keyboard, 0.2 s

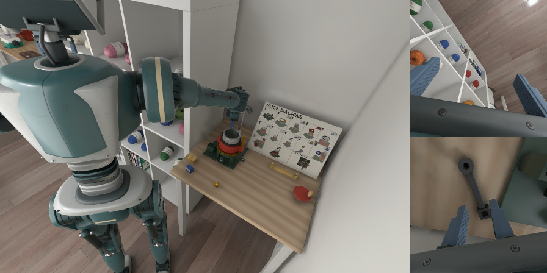R 204 723 945, 0 100 -1, -13 -1 -99, 32. L -613 345 888, 0 100 0, -98 0 -20, 110. Base. Camera 801, 4 65 76, 100 -6 0

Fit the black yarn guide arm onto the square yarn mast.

R> a12 f16 w1 q5
